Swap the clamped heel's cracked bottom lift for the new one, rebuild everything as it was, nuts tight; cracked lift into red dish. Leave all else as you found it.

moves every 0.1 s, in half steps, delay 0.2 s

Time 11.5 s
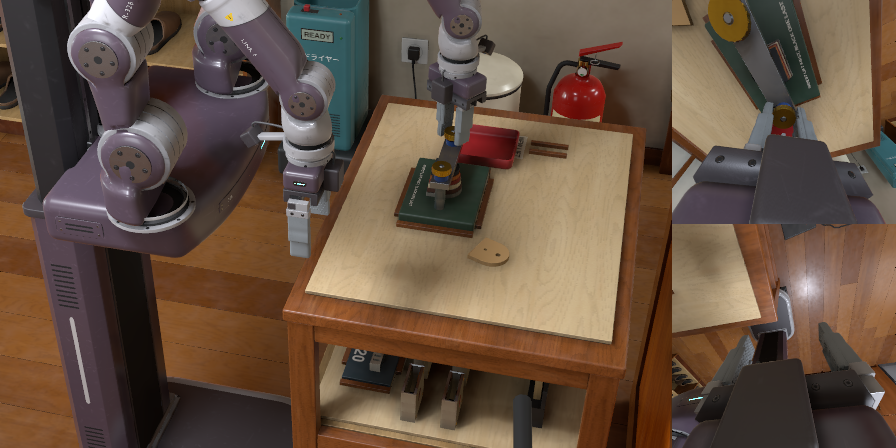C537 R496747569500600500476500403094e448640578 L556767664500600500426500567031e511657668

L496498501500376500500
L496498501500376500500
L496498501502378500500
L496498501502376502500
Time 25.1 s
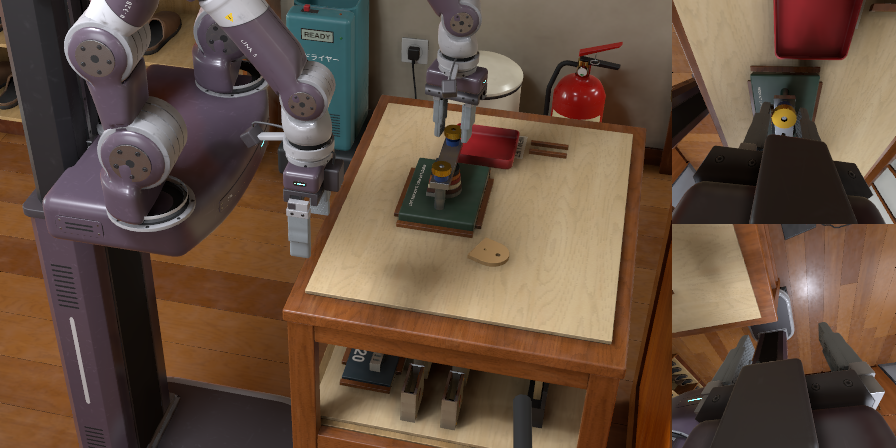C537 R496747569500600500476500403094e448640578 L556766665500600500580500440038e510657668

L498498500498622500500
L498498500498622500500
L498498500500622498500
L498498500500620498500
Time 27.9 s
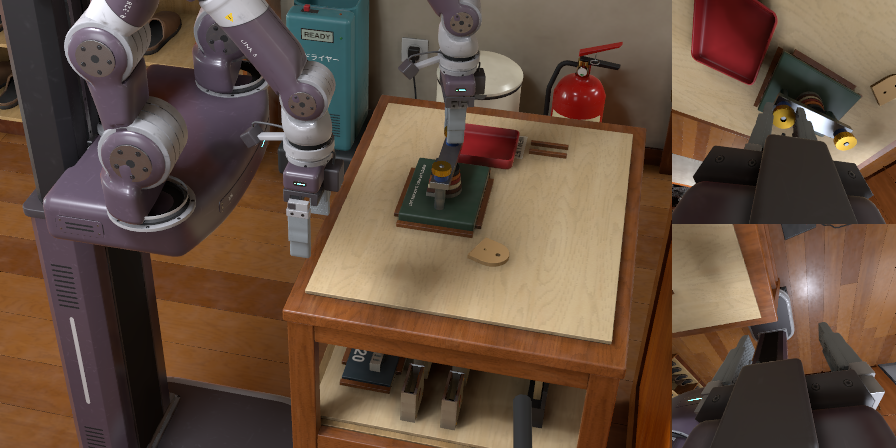C537 R496747569500600500476500403094e448640578 L556766664501600500515500401030e509657668

L494498499500376502500
L496498499500378502500
L496498499500378502500
L496498499500378502500
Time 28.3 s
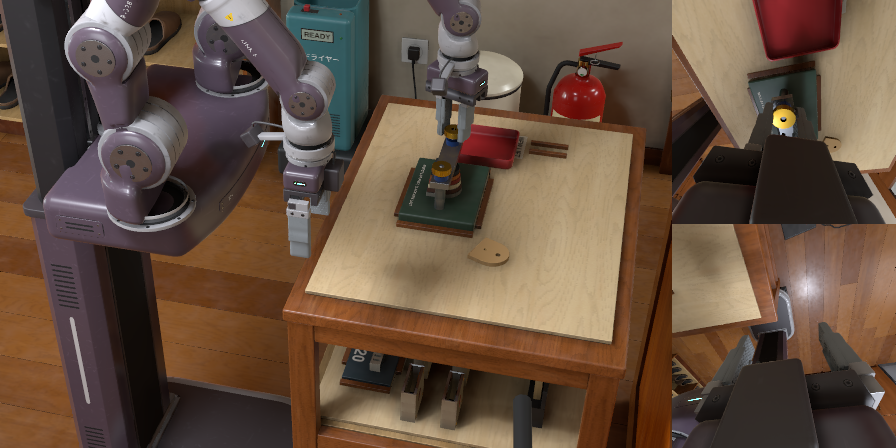C537 R496747569500600500476500403094e448640578 L556766665501600500592500461030e509657668

L496496499500378502500
L496496499500376502500
L498494500500378502500
L498494500502378500500
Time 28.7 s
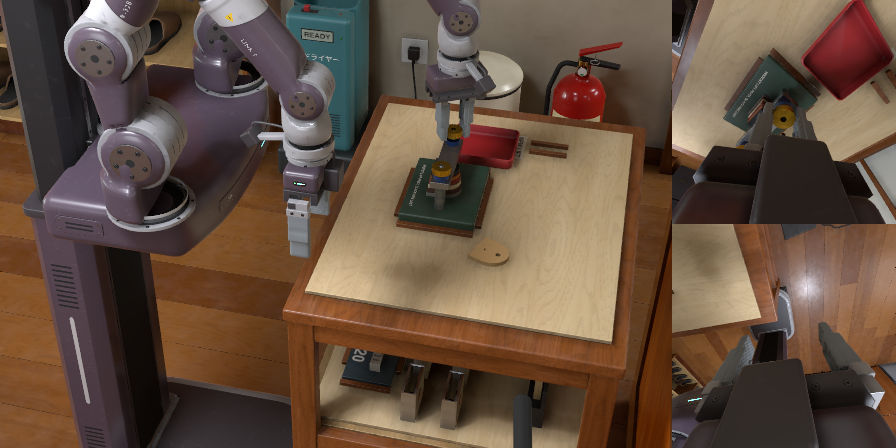C537 R496747569500600500476500403094e448640578 L556766665500600500588500548030e509657668

L498496500502386500500
L498496500500428500500
L498498500500474498500
hold
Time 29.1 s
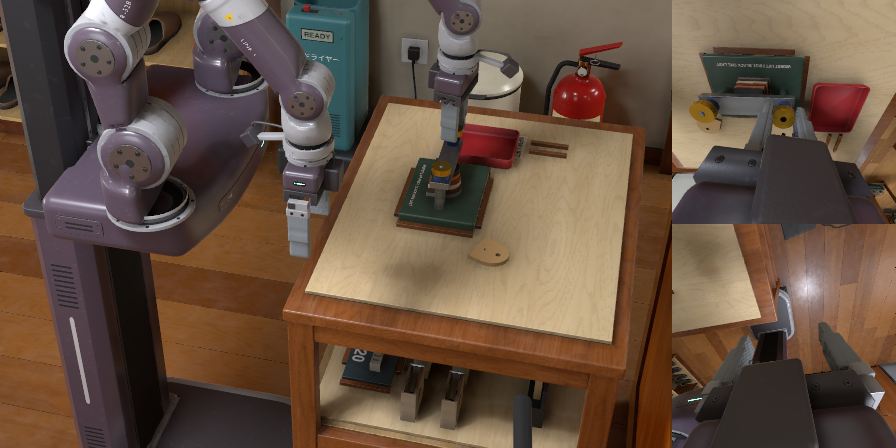C537 R496747569500600500476500403094e448640578 L556765665500600500531500595030e509657668

L498498500500500500500
hold
hold
L498482500
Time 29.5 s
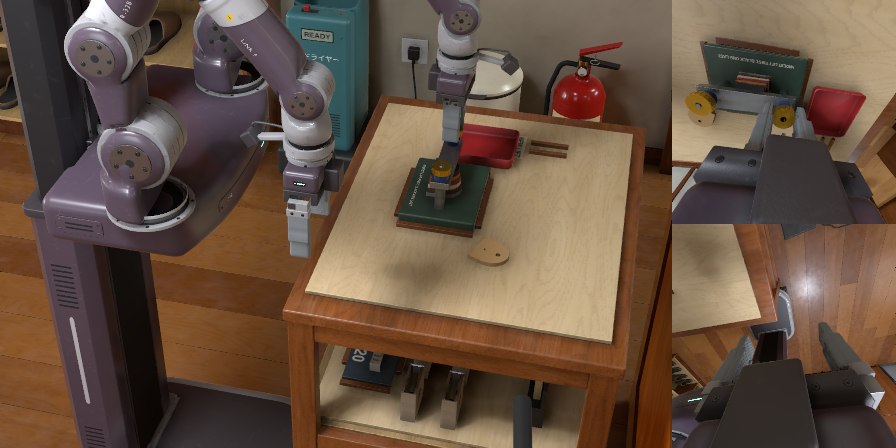C537 R496747569500600500476500403094e448640578 L556765664500600500529500596030e509657668

L495466503500508500500
L486460512500536500500
L476466522500568500500
L469480531500592500500
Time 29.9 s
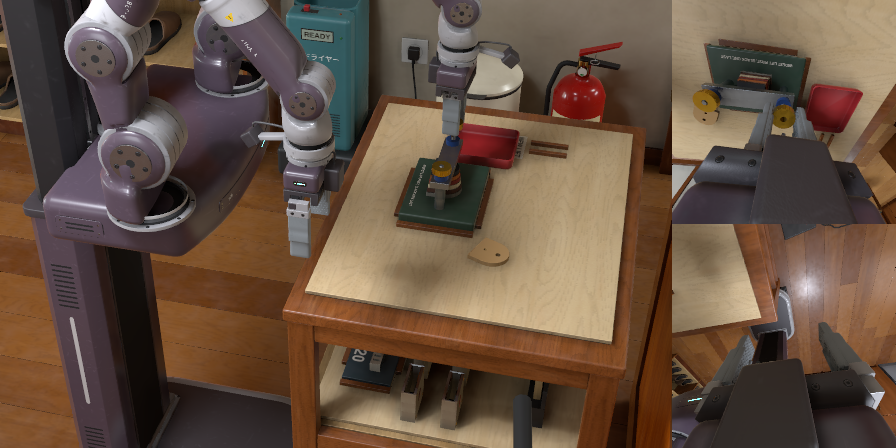C537 R496747569500600500476500403094e448640578 L555760666500600500540500592030e506654669

L464492535500606500500
L463498539500614500500
L463502539500614500500
L464518537500614500500
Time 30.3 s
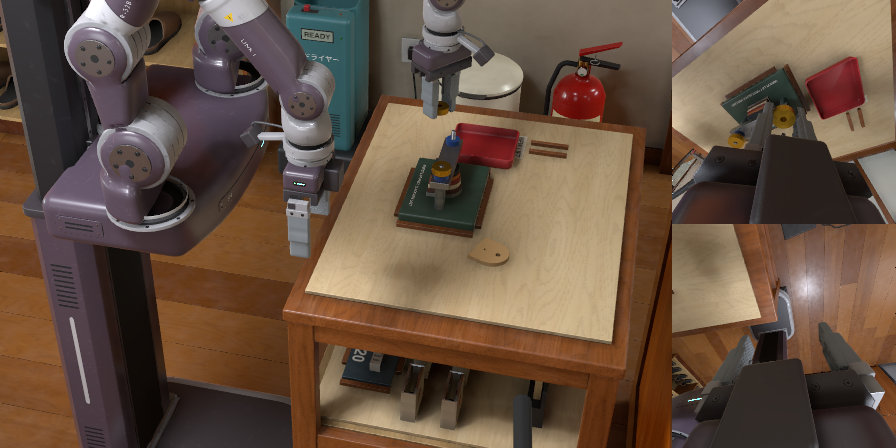C537 R496747569500600500476500403094e448640578 L548758673500600500592500540030e500650672

L462538536500616500500
L463560539500614500500
L461578538502616500500
L463586539502616498500
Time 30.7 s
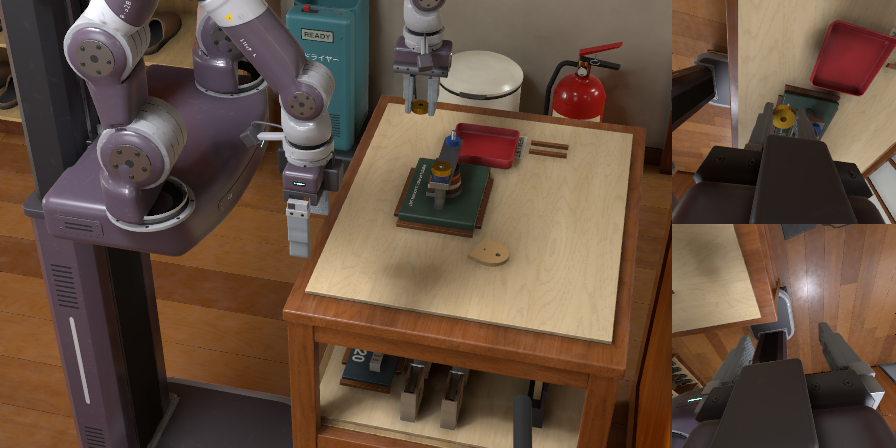C537 R496747569500600500476500403094e448640578 L540766681500600499591500458030e500652676

L464586535500610498500
L469576529500590500500
L478560521502562500500
L489542508502532498500
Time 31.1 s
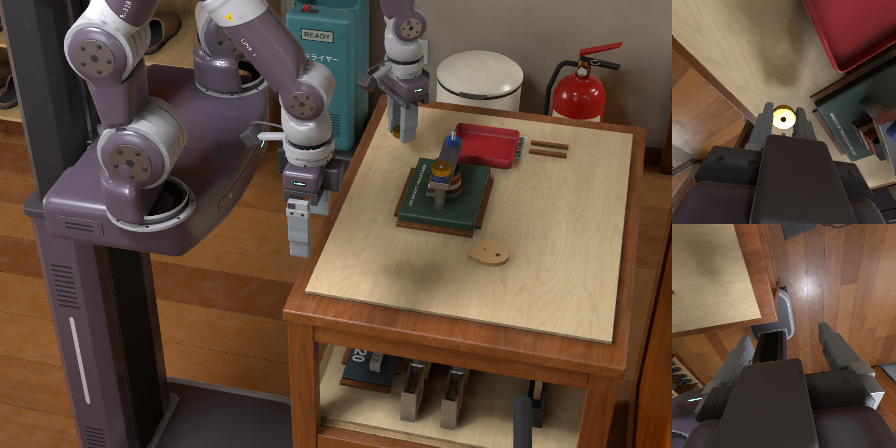C537 R496747569500600500476500403094e448640578 L533784688500600499536500407030e508662683

L496526501
hold
hold
L498500500
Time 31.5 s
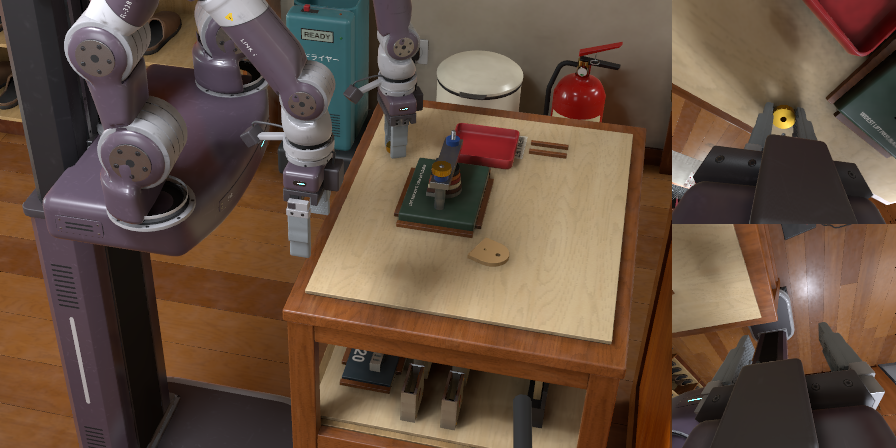C537 R496747569500600500476500403094e448640578 L532790689500600500522500403030e512666684

hold
L498500500500500502515
L498498500
L498494500500500500500
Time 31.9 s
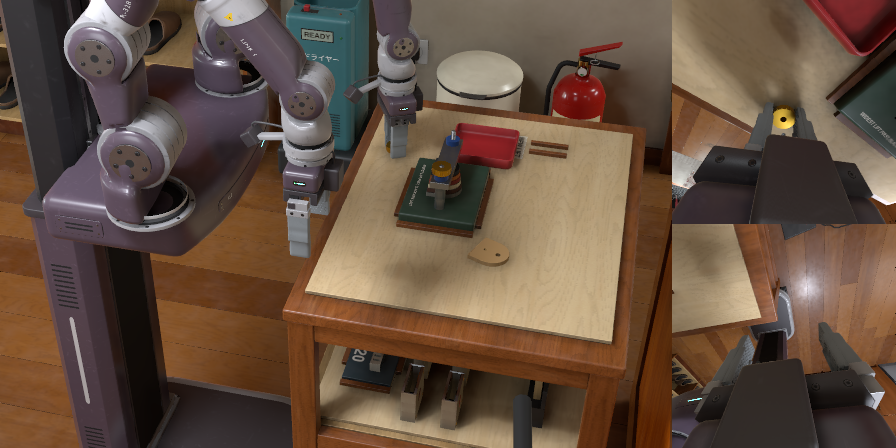C537 R496747569500600500476500403094e448640578 L532790689500600500522500403030e512666684

L498480500
L498460498500504500500
L504432486500526500500
L509412471500554500500
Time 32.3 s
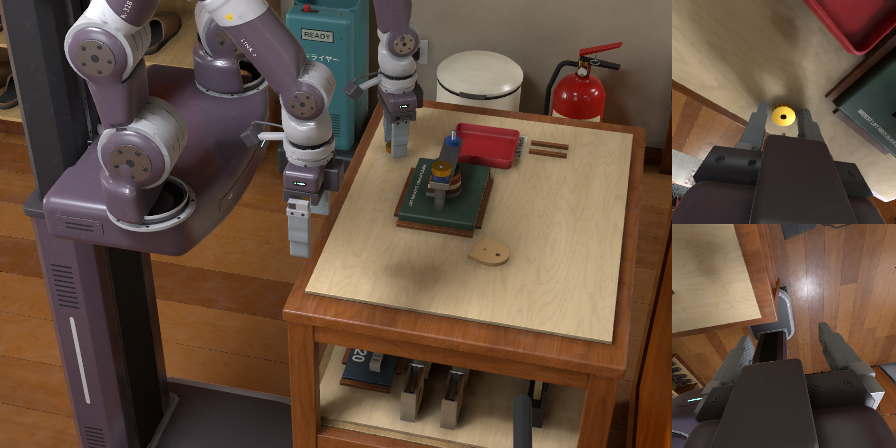C537 R496747569500600500476500403094e448640578 L532786689500600500521500402045e509663683

L513400456498582500500
L515400444498606500500
L518418438500616500500
L518442438500618502500
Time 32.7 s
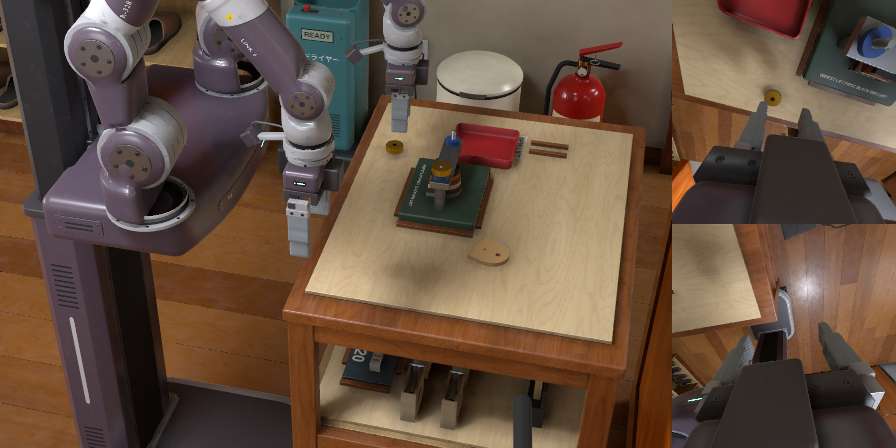C537 R496747569500600500475500403094e448640578 L535766681501600500466500406045e497651676

L518470440498618502500
L520490440498618502500
L520498438498618500500
L518498438498618500500
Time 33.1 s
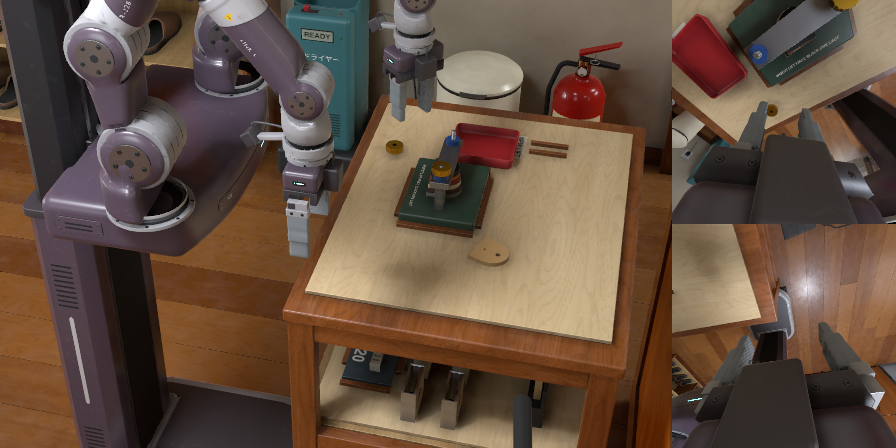C537 R496747569500600500476500403094e448640578 L539758668500600501407500465045e495648670

L518498438498616500500
L518500438498618500500
L518500440498616500500
L518498440498618500500
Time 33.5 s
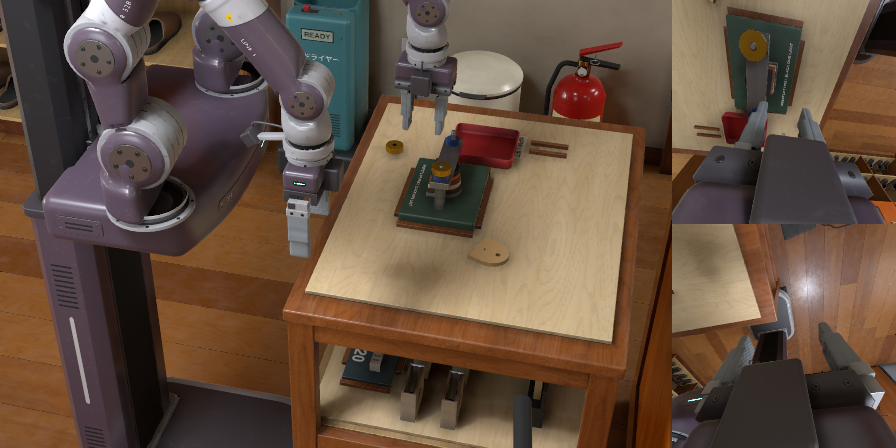C537 R496747569500600500476500403094e448640578 L543759655500600501412499548045e498650664

L518498438498618500500
L517500442498612500500
L516500450498596500500
L510498463498574500500
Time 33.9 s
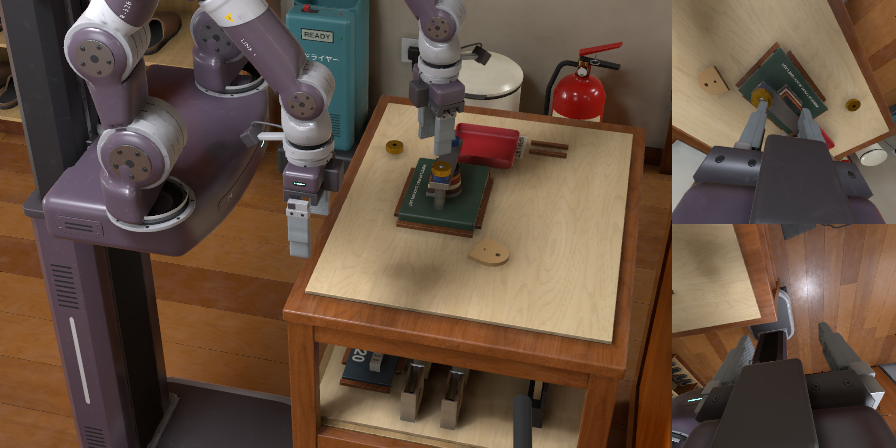C537 R496747569500600500476500403094e448640578 L547758642499600501479499598045e501652658

L505498481496540499500
hold
hold
L498498502500500498500
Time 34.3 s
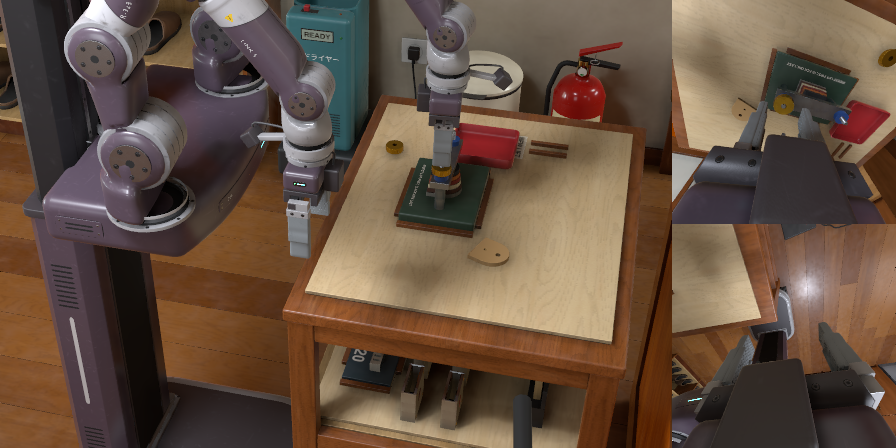C537 R496747569500600500476500403094e448640578 L549758637499600500514500599045e502654655

hold
hold
L498520500
L498540500
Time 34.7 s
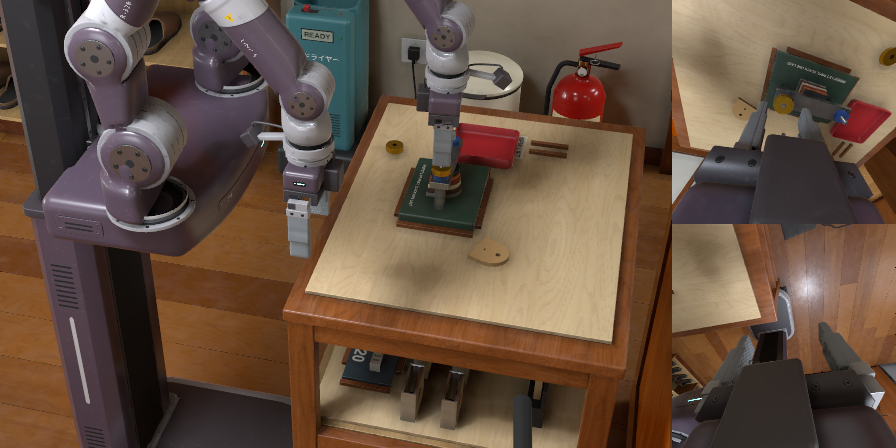C537 R496747569500600500476500403094e448640578 L549758637500600500514500599045e502654655

L498542502
L498532502500492500475
L498518502500450500500
L498504500500404500500
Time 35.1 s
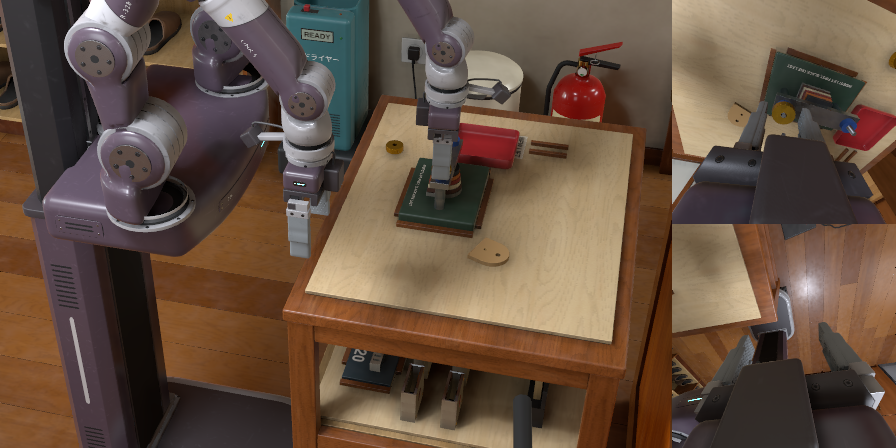C537 R496747569500600500476500403094e448640578 L549767637500600500512500599044e506658654

L498500500500382500500
L498500502500376500500
L498500502502378500500
L498500502502378500500
